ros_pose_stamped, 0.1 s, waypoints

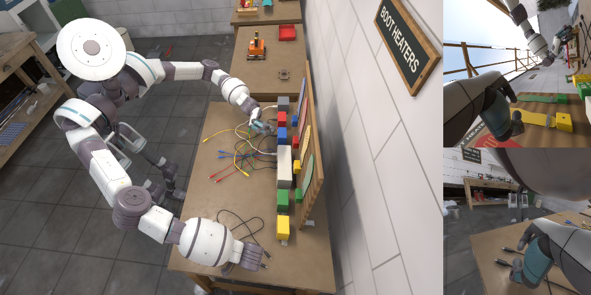R 728 -395 50, -34 -24 -91, -79 60 14, 11, tips 24 36 133, 26 80 135, 9 55 93. L 828 156 255, 93 -36 -6, 26 77 -58, 11, tips 24 -36 133, 26 -80 136, 9 -54 93. Base. Camera 993 -601 1127, -32 54 -78, 92 38 -11
right_pose: {position: {x: 0.7280, y: -0.3948, z: 0.0503}, orientation: {x: 0.445, y: -0.870, z: 0.029, w: 0.209}}
right_gripper: {position: 0.0106}
right_thumb: {thumb_x: 0.0242, thumb_y: 0.0361, thumb_z: 0.1330}
right_index: {index_x: 0.0262, index_y: 0.0796, index_z: 0.1354}
right_middle: {middle_x: 0.0087, middle_y: 0.0545, middle_z: 0.0926}
left_pose: {position: {x: 0.8276, y: 0.1563, z: 0.2546}, orientation: {x: -0.089, y: 0.722, z: -0.324, w: 0.605}}
left_gripper: {position: 0.0109}
left_thumb: {thumb_x: 0.0237, thumb_y: -0.0360, thumb_z: 0.1334}
left_index: {index_x: 0.0260, index_y: -0.0803, index_z: 0.1358}
left_middle: {middle_x: 0.0087, middle_y: -0.0544, middle_z: 0.0927}
base: {forward: 0.0000, left: 0.0000, turn_left: 0.000}

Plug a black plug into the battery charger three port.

right_pose: {position: {x: 0.7207, y: -0.4059, z: 0.0406}, orientation: {x: 0.446, y: -0.870, z: 0.029, w: 0.208}}
right_gripper: {position: 0.0115}
right_thumb: {thumb_x: 0.0243, thumb_y: 0.0362, thumb_z: 0.1330}
right_middle: {middle_x: 0.0087, middle_y: 0.0542, middle_z: 0.0924}
left_pose: {position: {x: 0.8281, y: 0.1557, z: 0.2547}, orientation: {x: -0.088, y: 0.724, z: -0.322, w: 0.603}}
left_gripper: {position: 0.0100}
left_thumb: {thumb_x: 0.0237, thumb_y: -0.0361, thumb_z: 0.1334}
left_middle: {middle_x: 0.0087, middle_y: -0.0542, middle_z: 0.0916}
base: {forward: 0.0003, left: -0.0001, turn_left: -0.001}
